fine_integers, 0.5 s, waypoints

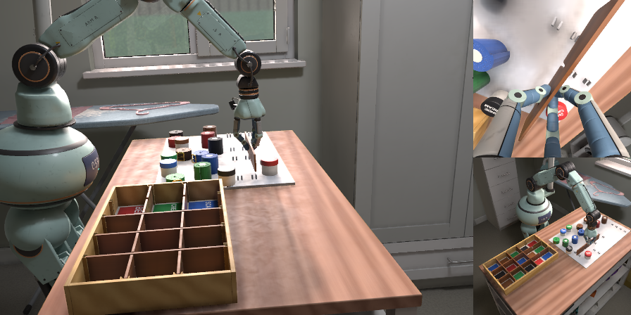R 571 21 83, 0 0 -100, 100 1 0, 0, tips 0 -10 146, 5 5 146, -6 5 145. Base. Camera 441 -1333 475, 6 95 -30, 100 -8 -4
57073,2135,8271,22059,22339,55,35,0,-1045,14633,496,467,14567,-555,469,14503,0,0,0

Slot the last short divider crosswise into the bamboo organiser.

53703,-2624,14271,24716,19490,54,2655,0,1491,12976,-2200,-1232,12068,2070,-1196,12179,-22,-30,0
